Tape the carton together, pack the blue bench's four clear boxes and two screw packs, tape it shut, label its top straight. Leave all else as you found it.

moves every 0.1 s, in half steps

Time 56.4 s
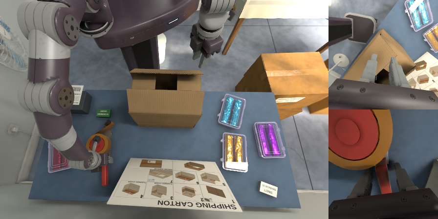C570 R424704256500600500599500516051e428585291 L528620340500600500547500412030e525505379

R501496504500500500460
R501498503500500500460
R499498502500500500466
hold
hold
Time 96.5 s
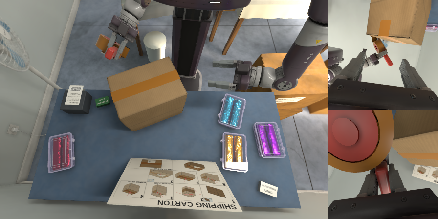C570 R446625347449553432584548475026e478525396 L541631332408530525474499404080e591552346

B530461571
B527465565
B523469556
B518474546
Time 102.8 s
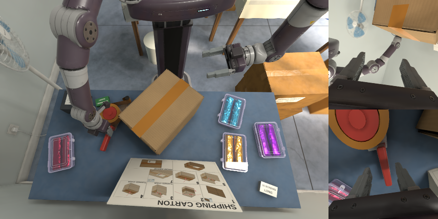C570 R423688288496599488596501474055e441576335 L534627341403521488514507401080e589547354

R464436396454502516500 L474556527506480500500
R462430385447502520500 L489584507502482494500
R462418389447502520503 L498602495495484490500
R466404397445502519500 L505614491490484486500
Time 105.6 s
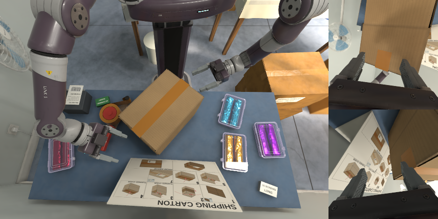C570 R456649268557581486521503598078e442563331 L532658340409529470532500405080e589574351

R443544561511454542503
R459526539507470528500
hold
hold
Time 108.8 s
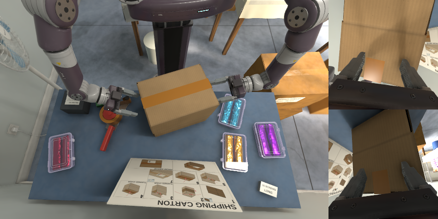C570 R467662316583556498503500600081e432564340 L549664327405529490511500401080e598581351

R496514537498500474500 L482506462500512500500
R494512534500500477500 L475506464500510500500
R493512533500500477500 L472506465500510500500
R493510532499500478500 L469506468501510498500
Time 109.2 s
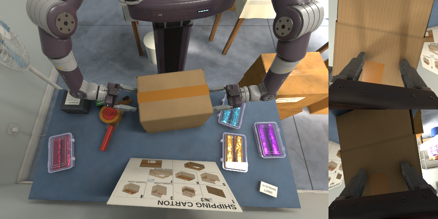C570 R466664323592540498503500600081e426574343 L544665319404529497503499400080e592585347

R492510529498500480500 L469506472501508498500
R491508525499500485500 L471506479500506500500
R487506519500500489500 L481504483500506500500
R474504508500500494500 L506502496
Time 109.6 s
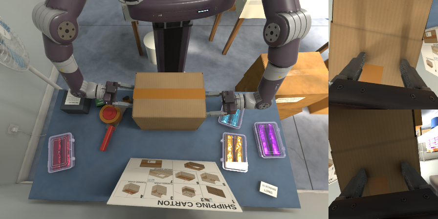C570 R463666327595530498502500600081e421583346 L539666314404529502498500400080e586589345

R463502498 L532500511
R462502481500498500500 L540502531500498500500
R470504471 L534506543500496500500
R483504477 L520504533
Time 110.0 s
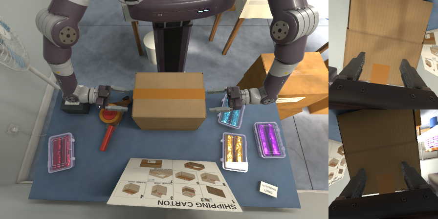C570 R455667322596529499501500600081e419588347 L547667320404529500500500400080e591588347

hold
R500498500498500499500
hold
R501498503500500500500
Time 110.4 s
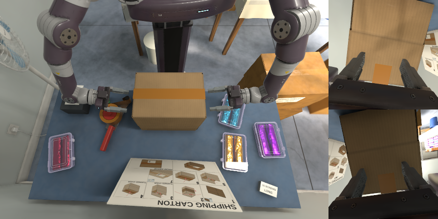C570 R455667322596529499501500600081e419589347 L547667321404529500500500400080e592588348

R506500502 L499500504499500502500
R521510507500500494500 L485510507500500506500
R537518511500500489500 L471518511500500513500
R537516509501500492500 L467516510500500511500
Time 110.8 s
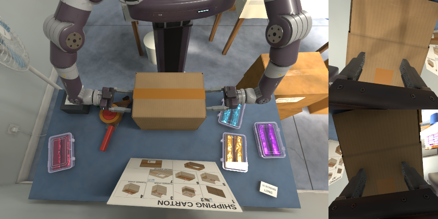C570 R460670323597524499501500600081e421593347 L543670322403524501499500400080e591593348

R532508507499500496500 L473508505500500506500
R527502503 L475502504
R522498503 L478498503
R514498503500500500500 L489498502
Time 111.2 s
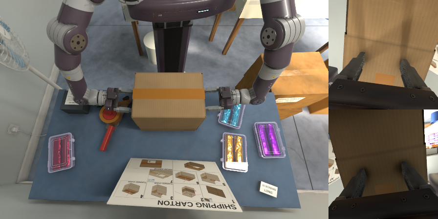C570 R464671323597523499501500600081e423594346 L538671322403522501499500400080e587595348

hold
hold
L490498503
R511494504501500498500 L490494503499500502500
R513474505500500487500 L490474503500500513500
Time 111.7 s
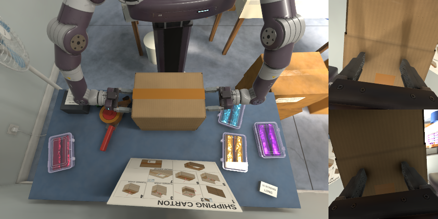C570 R464670323597523499501500600081e423594346 L538670323402522501499500400080e588595348

R515454505500500475500 L490454503500500523500
R515444505502500469500 L489444502500500530500
R516444503497498471500 L489444502496500528500
R516464503475498481500 L490464503474500519500
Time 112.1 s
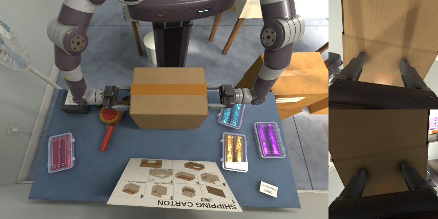C570 R464661323600506499501500600081e423595346 L538661323400505501499500400080e588595348

R513486505449498493500 L490486503449500508500
R513498506429498498500 L490496503427498502500
R511500504413498501500 L490496503413498501500
R513500505402498502500 L490496503401498504500
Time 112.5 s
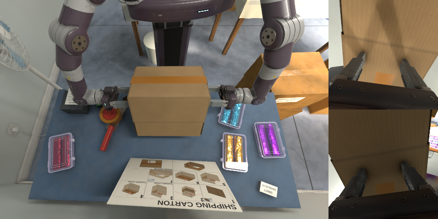C570 R465658323600500499501541591081e423595347 L538658323400501501498460409080e588595348

R513500506396498502500 L490496503395498504500
R513500506393498503500 L491496501393498503500
R513502505393498503500 L491494501392498505500
R511502504395498504500 L490496503392498505500
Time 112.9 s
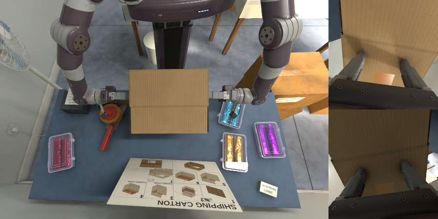C570 R465658323600499498502596527081e424596348 L538659322400502502498404473081e587596350

R511504504397498504500 L490494503394498506500
R512504502394498506500 L490494505394498506500
R512504502392500505500 L490494505394500506500
R512502502392502505500 L490492505394502507500
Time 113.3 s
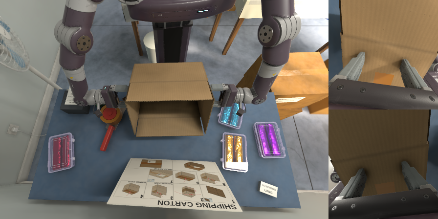C570 R465658323600498500502587451082e425598349 L538659322400503499497413549081e587596352

R512502502392502505500 L489494507394502507500
R511502500399502505500 L490494509398502507500
R511502500405504505500 L490494509405504505500
R511502500418504503500 L488496509418504503500
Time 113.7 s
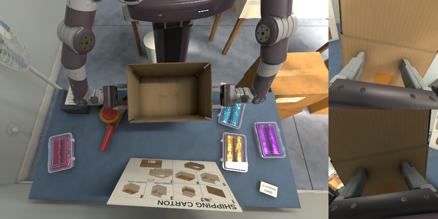C570 R465658324600499501501530405082e427599351 L538658322400502499498471596081e586598354

R511504500437504504500 L488500509437506504500
R506520502464504511500 L485516512465506496500
R501538504488504517500 L482534515488506487500
R497546508497506520500 L481542517498506482500
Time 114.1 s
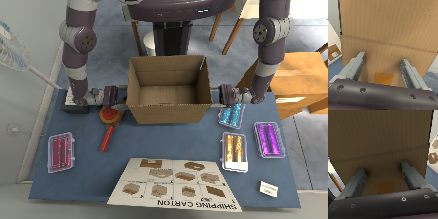C570 R464662324600505502502500400082e427600352 L537662322400506498498500600081e585599355

R498546506499506521500 L481544517500506483500
R501542504500506517500 L484544516501506484500
R503540503501506515500 L487540514501506485500
R504538501502506513500 L487538512500506487500
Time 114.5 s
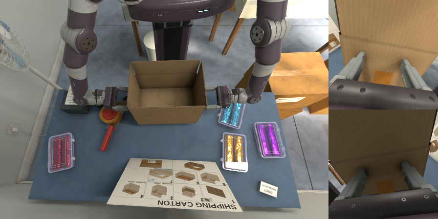C570 R462671326599517501502500400082e426602353 L536671324401517498498501600081e584601356

R506536502500506513500 L487538512502506488500
R508532503 L488532511
R508528501501506504500 L490526511
R511524500 L490524511
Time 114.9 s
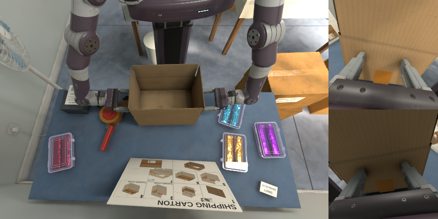C570 R461677326598522502502500400081e427607354 L536677324402522499499500600081e583605357

R511522500 L490522509
R511514500 L490514509
R509504499
R499498497 L501498509
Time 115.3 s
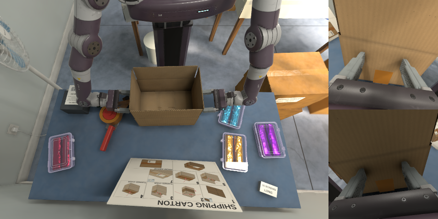C570 R461681326597523501502500400082e427610355 L536681324402522498498500600081e583609358

R486494497 L514494509499506497500
R473480499501504509500 L528478504500504489500
R465468503500502517500 L535466502500502483500
R476474502499502515500 L524474504500502487500
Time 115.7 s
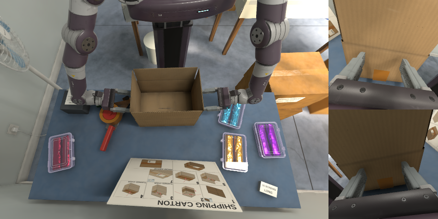C570 R456678326596529500500500400081e424603355 L540677325404528500500500600080e586601357

hold
R499496502
L502498501
hold
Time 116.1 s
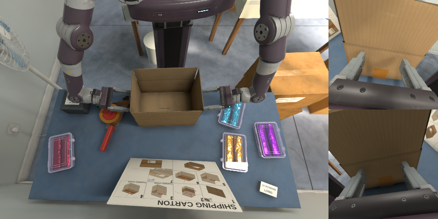C570 R455676326595531499499500400081e424600355 L542676325405530501501500600080e586599356

hold
R484450503517522493500 L519486481516476501495
R465402505532546486500 L539474461536452506490
R458386504538554483500 L553470457544442509500
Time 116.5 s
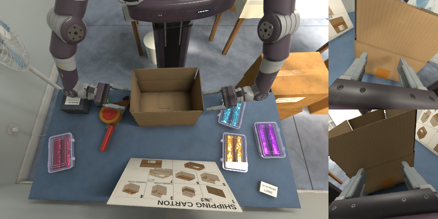C570 R451667326595528487483512402081e419590358 L545674321405529488484487598070e589596357

R465388505538554482500 L559474459543440511495
R487394495540548482500 L566478462542440514500
R512402483543542481500 L572482464541440516496
R533412467552542480500 L577486468540440518500
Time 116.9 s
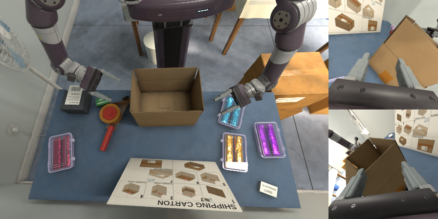C570 R447647325590525463456538419081e417567364 L557669313413529460451459577061e597589360

R547424457558546478500 L581488473540440520495
R566430457563546477500 L585490481539440522500
R578436466565544476500 L589492489536442523495
R574450475567546477500 L590494497534440524500
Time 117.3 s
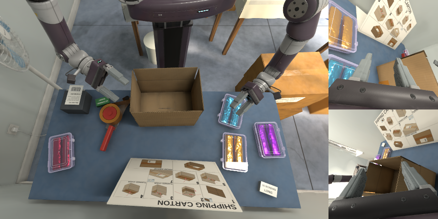C570 R458632316579532447444573461081e430545363 L575667307433533434434433534051e603583365

R566462487565546478500 L586496502531444526500
R580470513560536481500 L554498502519464517500
R601478539555524481500 L518498502
R605504564559522482500
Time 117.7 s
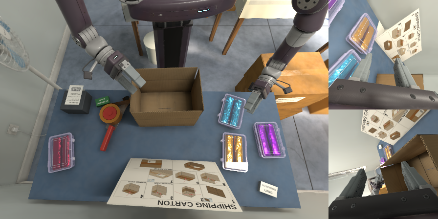C570 R475624315568547444453587516081e446529364 L590667308451538421440420499051e606579368

R592526577563520484500
R555522555542512489500
R517508523
hold
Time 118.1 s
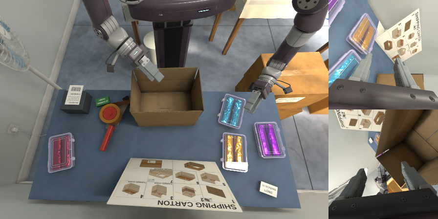C570 R491628327567559455464579550081e455525364 L590667308451538421440420499051e606579368

R497500503
R499500502500500500500
hold
B501499498
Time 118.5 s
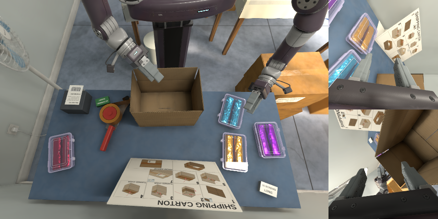C570 R491628327567559455464579551081e455526364 L589667308451538421440420499051e606579368

B504496491
R497498501 B509493481
B514489470
B518484460
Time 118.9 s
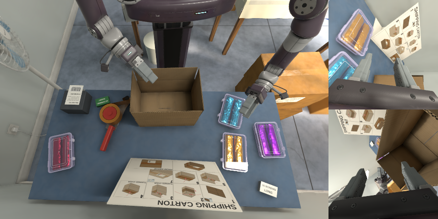C570 R484628325564559452467579552081e449525364 L581667301447537424440420502051e601579359

B521480451
B524478444
B527475437
B530472430
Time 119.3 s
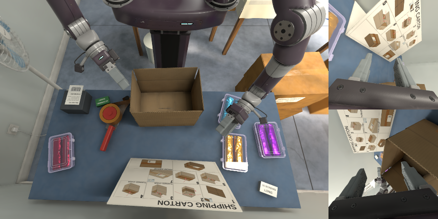C570 R463628320557559443475579556081e432526364 L556667282437538432441420510051e580579335

B532470425
B533468422
B534467420
B535467419
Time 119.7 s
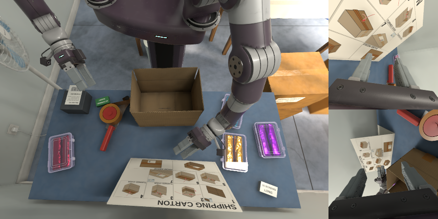C570 R424628319541559431490579561081e407525369 L504667259422538450445420525051e545579306

B534468420
B533468422
B532469425
B530472429
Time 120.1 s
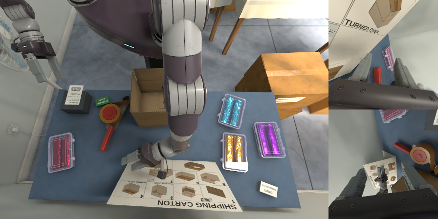C570 R393628326526559424503579562081e384525380 L459667251413538467452420536051e504579287

B527474435
B524477443
B522480450
B518485459
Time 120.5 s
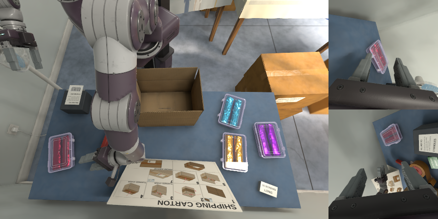C570 R364628340510559420515579560081e369525392 L413667252409538486460420545051e470579279

B514488469
B509492479
B505496489
hold
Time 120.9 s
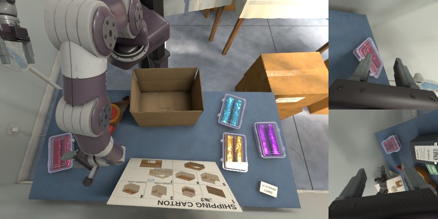C570 R355628345504559419519579559081e364525397 L398667255408538492463420548051e457579277

hold
hold
hold
hold
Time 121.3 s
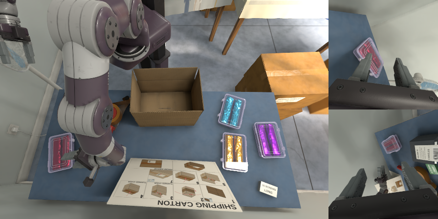C570 R356628345504559419519579559081e364525396 L399667255408538492463420548051e457579277

hold
hold
hold
L478500514529480495493
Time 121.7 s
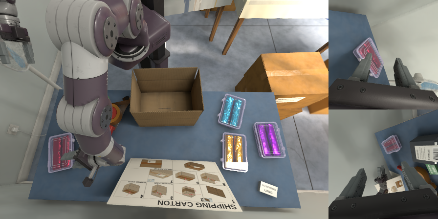C570 R355628345504559419519579559081e364525396 L399667255408538492463420548051e457579277

L455502527556462490485
L453504539566454487500
L462506542560454487500
L481504529537470492500
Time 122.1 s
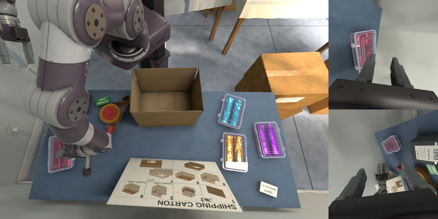C570 R355628345504559420519579559081e364525396 L390668261416551483449414496036e444571282

L496500511
hold
hold
L494530513
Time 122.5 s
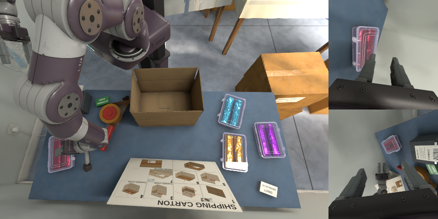C570 R355628345504559419519579559081e364525396 L389668263417553482448415489036e443570283

L485562524
L481574529
L483576530500500500500
L486574529
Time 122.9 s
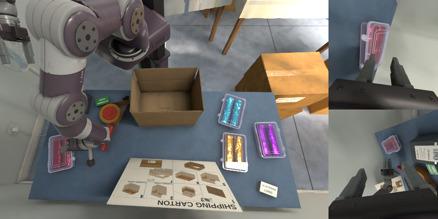C570 R355628345504559420519579559081e364525396 L385683268417553482448415489036e438585285

L484568526500500500500
L482554515
L480540504
L479526499
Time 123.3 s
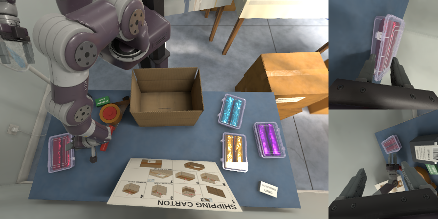C570 R355628345504559420519579559081e364525396 L382695271417552482449415489036e435597289

L484516499500500500464
L490506499
L496502501
L499506502
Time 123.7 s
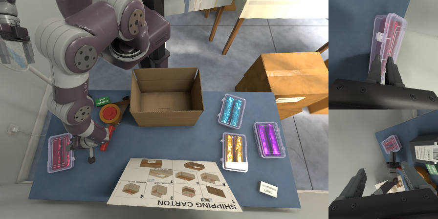C570 R355628345504559419519579559081e364525396 L378697270416552482449414489015e434600290

L497508501
hold
L495506502501500496500
L492492506505494487500
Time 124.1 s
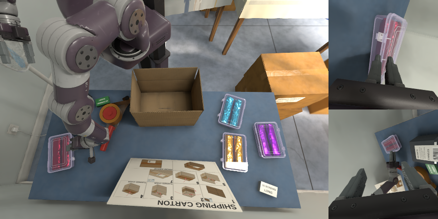C570 R356628345504559419519579559081e364526396 L378697271416552482450414489014e434600290

L490474509505486479500
L491460514507482475500
L492458516509478475500
L492462516509476475500
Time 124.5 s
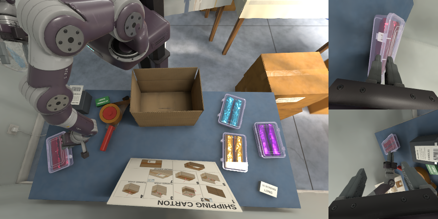C570 R355628345504559419519579559081e364525396 L376691273429566474438425477013e425585295

L491468514510476478500
L493472508512474477500
L492472504512474477500
L490474499513478475500
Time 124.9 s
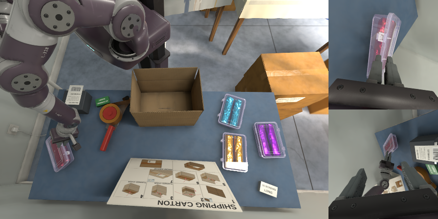C570 R355628345504559419519579559081e364525396 L374685275444577469433436462012e417572302

L486474491515484476500
L481478483517492474500
L474482476517498474500
L471486473517500474500e479494482
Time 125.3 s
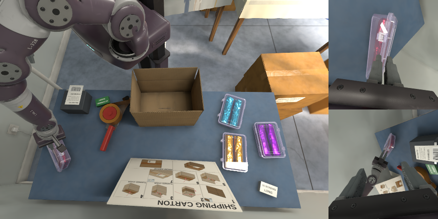C570 R355628345504559419519579559081e364525396 L370680272463589474427454449011e413565302

L469492472517500476500e473504480
Re498500499 L467498472517500476500e479524482
L471502475516500478540
L483504483509500486540
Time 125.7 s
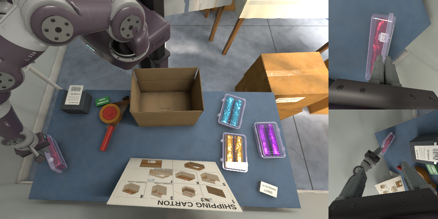C570 R355628345504559419519579559081e364525396 L362678267479597485421475444007e408569298

L494502492501500496540
L499498497499500502540
L500496500499500502540
L500496500499500502518
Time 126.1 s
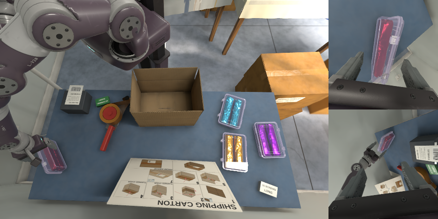C570 R355628345504559419519579559081e364525396 L360679265483598488420479444087e408571298

L498502499
L499524497500500500500
L497546497
L499554497
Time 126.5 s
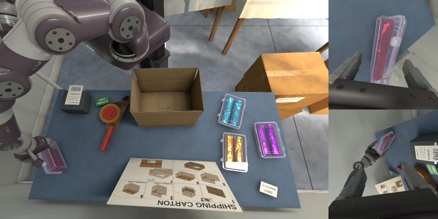C570 R355628345504559419519579559081e364525396 L359682265483598488420479444094e408576298

L499548497499500502460
L500532500499500502460
L500512500499500502461
hold
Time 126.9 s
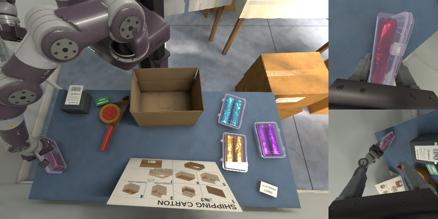C570 R355628345504559419519579559081e364525396 L359691264482598488420479444051e408584298

L502502501
L502504501
L502500501
L502480501
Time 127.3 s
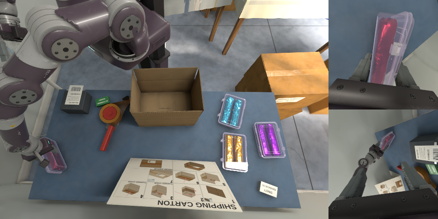C570 R355628345504559419519579559081e364525396 L359691264482598488420479444051e408584298

L502456501
L500440500
L502440501
L504460501
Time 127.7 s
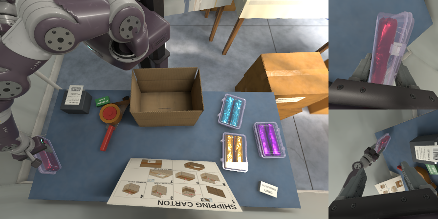C570 R355628345504559419519579559081e364525396 L358680264482598488420478444051e408574298

hold
hold
hold
L518490527510476497500
